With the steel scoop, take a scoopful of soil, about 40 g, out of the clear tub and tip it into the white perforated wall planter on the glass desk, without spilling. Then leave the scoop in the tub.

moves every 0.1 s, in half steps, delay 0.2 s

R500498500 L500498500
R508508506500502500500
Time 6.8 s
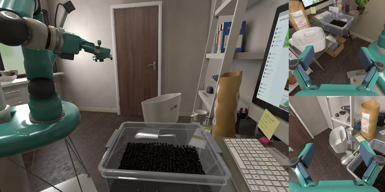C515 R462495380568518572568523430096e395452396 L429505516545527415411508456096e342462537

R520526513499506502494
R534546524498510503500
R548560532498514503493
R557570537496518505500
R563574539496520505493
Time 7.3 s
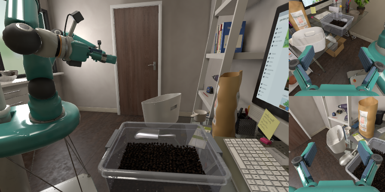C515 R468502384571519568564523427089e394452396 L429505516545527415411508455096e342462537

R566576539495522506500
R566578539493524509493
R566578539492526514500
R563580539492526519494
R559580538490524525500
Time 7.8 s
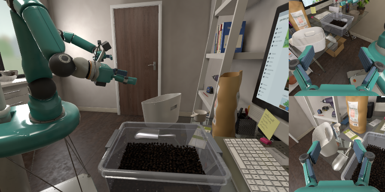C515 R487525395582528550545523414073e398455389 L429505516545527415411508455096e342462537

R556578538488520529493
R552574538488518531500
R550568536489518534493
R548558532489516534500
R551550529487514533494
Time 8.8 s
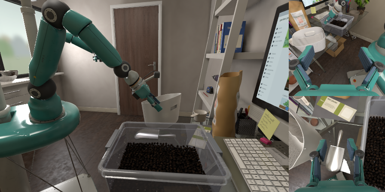C515 R516558412560579515504516401046e428466392 L429505516545527415411508455096e342462537

R544526506489512534500
R534528506489512534500
R527532508490512535500
R519536508493512535500
R510540510493510535500
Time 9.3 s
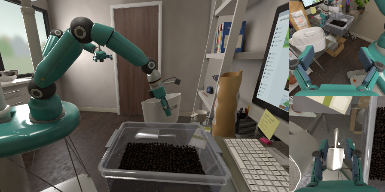C515 R527567415532595501490504401040e445480400 L429505516545527415411508455096e342462537

R497544510496508535500
R487548513499508534500
R483546509501508528500
R482540504500504520500
R486524499500502510500
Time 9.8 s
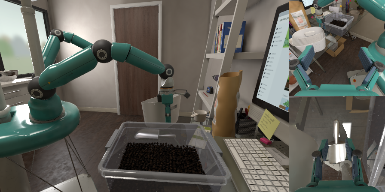C515 R527579418501600497482497402040e458498408 L429506516545527415411508455096e342462537

R491508498
hold
R500496500500500500500
hold
hold
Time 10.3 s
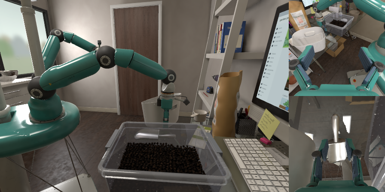C515 R525583418497600497481496402040e460501408 L429505516545527415411508456096e342462537

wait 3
R500494497
hold
R498496499
hold
hold
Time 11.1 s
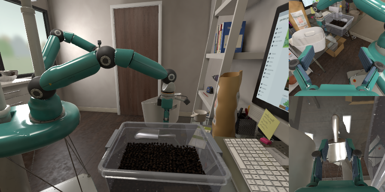C515 R525583418496600497481496402040e460501408 L429505516545527415411508456096e342462537

R496518499
R493538499
R489552501
R489554501500502500500
R489550501
R490540500
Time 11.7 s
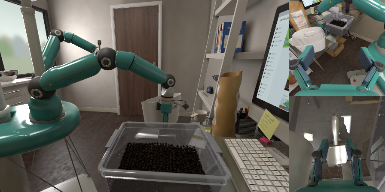C515 R523591418496600497481496402040e461504408 L429505516545527415411508456096e342462537

R492528501
R492522501
R490514500
R487510500
R486504502
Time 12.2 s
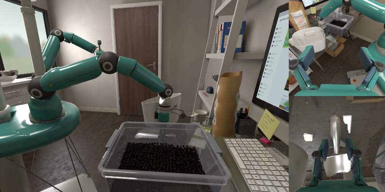C515 R521601419496600497480496402040e462507407 L429505516545527415411508456096e342462537

R485500503
R490498503
hold
hold
R498498499500500500460
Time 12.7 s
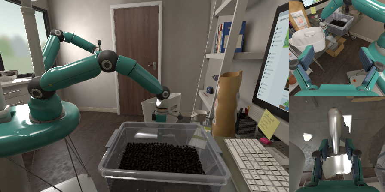C515 R518603419496600497480496402040e461505407 L429505516545527415411508456096e342462537

hold
hold
R500496500
hold
hold
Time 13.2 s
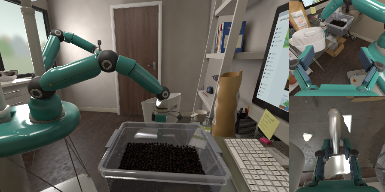C515 R518603419496600497480496402019e461505407 L429505516545527415411508456096e342462537

R497494500
R498482499
R500466500
R500454500
R498452499
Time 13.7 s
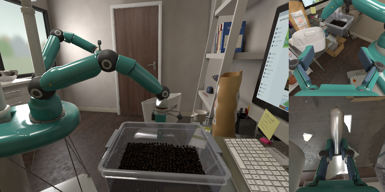C515 R518601419496600497480496402017e460503407 L429506516545527415411508456096e342462537

R498456499
R500464500
R500478500
hold
hold
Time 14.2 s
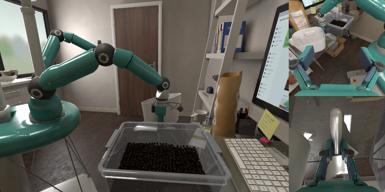C515 R518590419496600497480496402017e458498407 L429505516545527415411508456096e342462537

hold
hold
R494486498499498492500
R491474495496496482500
R486458495494494472500
R482448494492492468500
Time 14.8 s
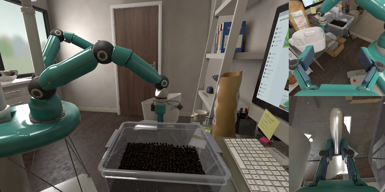C515 R517588419503600496481496402017e455493406 L429506516545527415411508456096e342462537

R482440494493490467500
R484434498493488467500
R490430500494488465500
R493426502496488466500
R495424504497486468500
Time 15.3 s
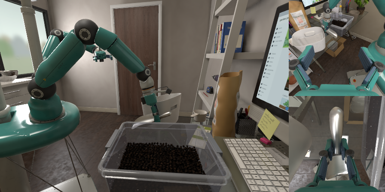C515 R514575418531594491488494401017e444477402 L429505516545527415411508456096e343462537

R499420502499484466500
R502418501501484466500
R505414496503482467500
R505412486502480468500
R508410473502478468500
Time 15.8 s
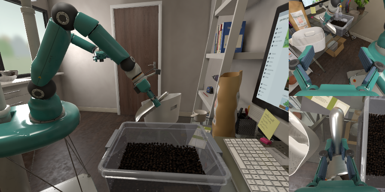C515 R513554419561580497500495400017e428464398 L429505516545527415411508456096e343462537

R514418453500476474500
R521432438498474480500
R518460448496482489500
R512484469496490495500
R512492481497494498500
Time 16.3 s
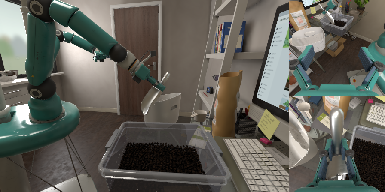C515 R517534408577563512520493402017e413459391 L429505516545527415411508456096e343462537

R512494484498494499500
R508498483497494500500
R505500481498494503500
R506498482498496503500
R508498483498496503500
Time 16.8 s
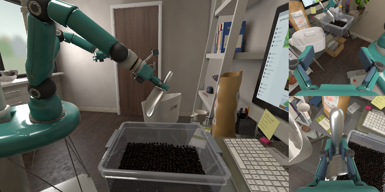C515 R520534403577562515527490404017e413459389 L429505516545527415411508456096e342462537

R508498483496494502500
R508496481497494500500
R516516469495490504500
R529546449489484511500
R535574441484482518500
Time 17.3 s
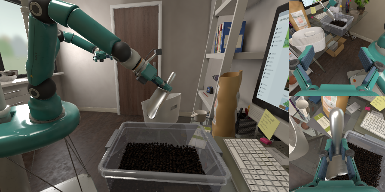C515 R522535397574564518533488406017e417461388 L429505516545527415411508456096e342462537

R533590445483484522500
R526594454480490522500
R522594459478494521500
R514586465478494518500
R504574472483494515500
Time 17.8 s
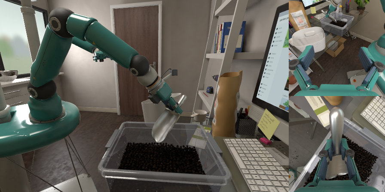C515 R530556384559579516547482414017e432473384 L429505516545527415411508455096e342462537

R490554477488498509500
R474536475
R465528473497500500500
R465530473498498503500
R467534474497500508500
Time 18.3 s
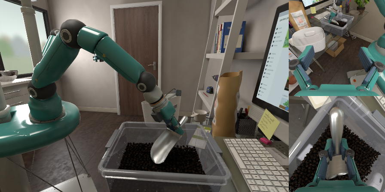C515 R527574376552585508551477417017e440482381 L429505516545527415411508456096e342462537

R465532473495500509500
R464532472491500511500
R462532471488500516500
R464532472484500521500
R465534473482500524500
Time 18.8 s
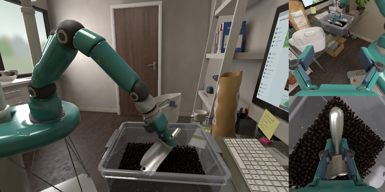C515 R520582370545589504553477419017e440483379 L429505516545527415411508456096e342462537

R467532474483500522500
R470526477484502521500
R474518478486502515500
R478510480489502511500
R476508482491500511500
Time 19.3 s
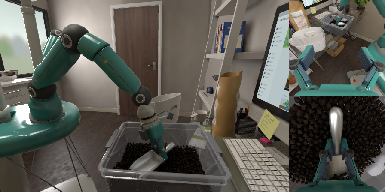C515 R512590363527596489558475423017e443486379 L429506516545527415411508455096e342462537

R479506484493500512500
R488506493493502512500
R500502503490502513500
R508494506487500517500
R509484507483500522500
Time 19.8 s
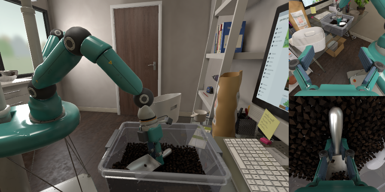C515 R509592361518597483561475424017e444488380 L429506516545527415411508455096e342462537

R506466505479500524500
R502446501478500526500
R497432498478500526500
R494430498478500528500
R494436498477500530500
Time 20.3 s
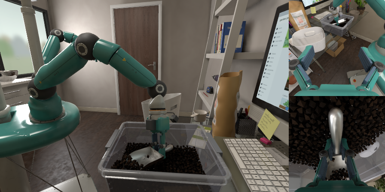C515 R510584362498594467566476429017e450492386 L429505516545527415411508455096e342462537

R495446496475502529500
R495452496475500529500
R495450496477500530500
R497450498480500525500
R498454499485500516500
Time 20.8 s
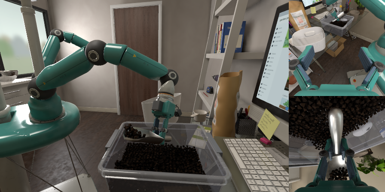C515 R509568361472580446572480434017e457499395 L429505516545527415411508455096e342462537

R497468500491500508500
R497484500496500505500
hold
hold
hold
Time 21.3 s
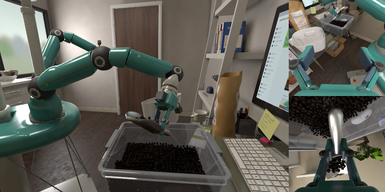C515 R509562361466573441574482435017e459502397 L429505516545527415411508455096e342462537

hold
hold
hold
hold
hold
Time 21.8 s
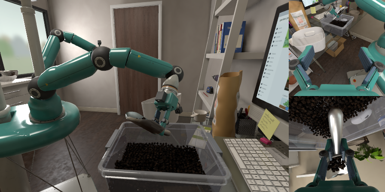C515 R509562361466573441574482435017e459502397 L429505516545527415411508456096e342462537

hold
hold
hold
hold
R505502504506500492500
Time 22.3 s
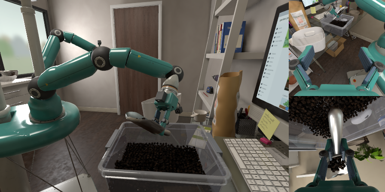C515 R509562361466573441574482435017e459502397 L429505516545527415411508456096e342462537

R508510509513500483500
R513514513520500478500
R516518515522500474500
R517520518525500471500
R515520517525500471500
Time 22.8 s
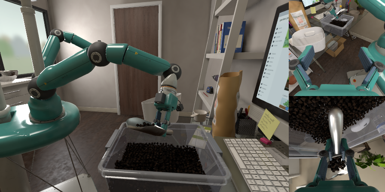C515 R511565363476583449571479433017e456498396 L429505516545527415411508456096e342462537

R516518515525500471500
R516518515525500471500
R516520515523500470500
R515520517523500470500
R515520517525500471500
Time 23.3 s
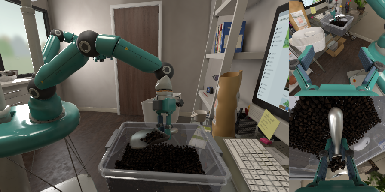C515 R517572368503596471564476427017e448488389 L429505516545527415411508456096e342462537

R515520514525500471500
R511522511520500475500
R505524506515498481500
R497532498509498489500
R487540487502500497500
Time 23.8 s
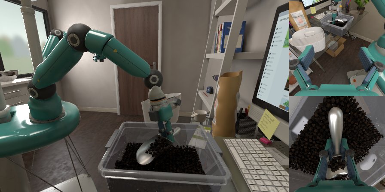C515 R520578372525596489559476423017e444484385 L429505516545527415411508456096e342462537

R478540480498500503500
R472536478495500506500
R472530478494500508500
R473524476493500509500
R476514479493500509500
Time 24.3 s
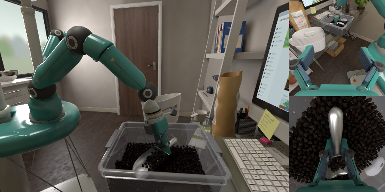C515 R515589367525596489560476423017e445488381 L429505516545527415411508456096e342462537

R475508480494500508500
R475504480495502506500
R479502481495500506500
R486500489494500508500
R494496495491500511500
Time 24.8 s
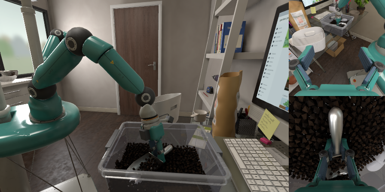C515 R510592363519597484561476425017e445488380 L429506516545527415411508456096e342462537

R500490500490500513500
R503482502489500511500
R503470502486500515500
R503456502482502519500
R500446503479502524500
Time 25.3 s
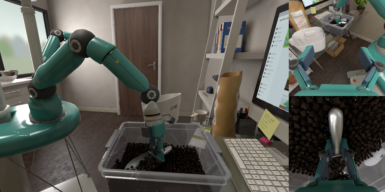C515 R510590363511597477563476427017e447489382 L429506516545527415411508455096e342462537

R499442502476500527500
R497444498475500529500
R496450495475500529500
R495458496474500530500
R497462498474500530500
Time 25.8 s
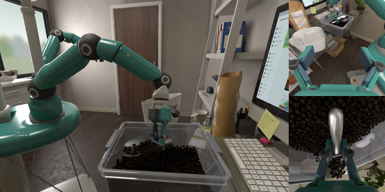C515 R510575363486589456569477431017e453493391 L429505516545527415411508455096e342462537

R497460498475500529500
R496456499478500526500
R496456499481500521500
R497460500487500513500
R498476499494500508500
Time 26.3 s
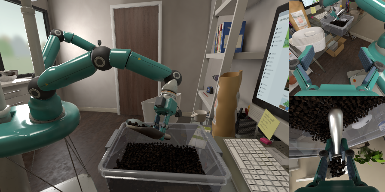C515 R509566362467573440574480436017e458502397 L429505516545527415411508455096e342462537

hold
hold
hold
hold
hold
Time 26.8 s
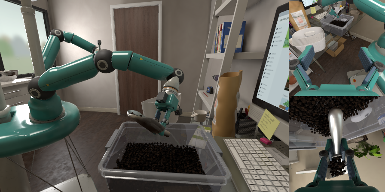C515 R509562362464569437575482436017e460505399 L429505516545527415411508456096e342462537

hold
hold
hold
R499480504504500498500
R500462510511498496500
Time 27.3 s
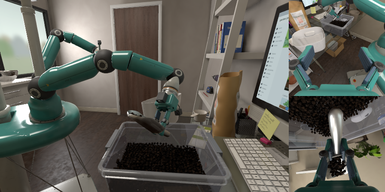C515 R509562362464569437575482436017e460505399 L429505516545527415411508456096e342462537

R500450526513492493500
R500448543513486490500
R501450561513482487500
R500454576511480489500
R499462583512480491500
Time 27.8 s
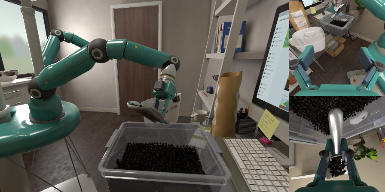C515 R509552369473577442578482441017e456495400 L429505516545527415411508456096e342462537

R498468584511480493500
R499474586511482493500
R499478586509482495500
R498482587508482496500
R499484590508482496500
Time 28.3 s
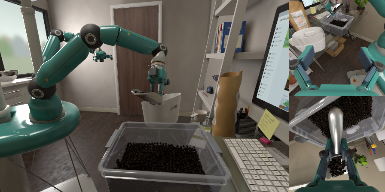C515 R510544392490584447587481454017e447481406 L429505516545527415411508456096e342462537

R499486590508482496500
R497488589508482496500
R497492589507482498500
R497492589507482498500
R499494590507482498500
